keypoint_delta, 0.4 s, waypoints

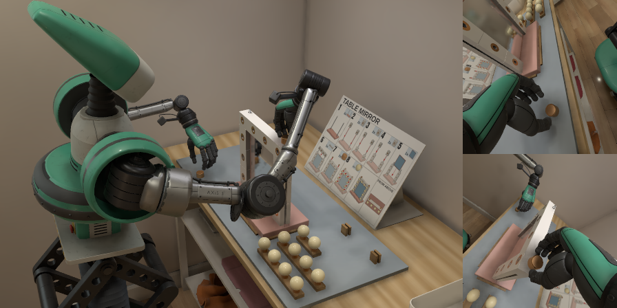R 138 698 1337, 0 100 1, -41 -1 91, 34, tips 15 22 124, 21 71 125, 4 71 126, -13 72 122, -28 74 110. L -134 958 1640, 0 100 1, -70 -1 72, 42, tips 15 -18 125, 21 -75 125, 4 -76 125, -13 -76 122, -27 -78 109. Base. Camera 1026, -1 49 87, 100 2 0

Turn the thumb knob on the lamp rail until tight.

R475500472500500500500500500t500500500i500501500m500500500r500500500l500500500 L500500500503500497497500503t500500500i500500500m500501499r500500500l500500500 B500500500
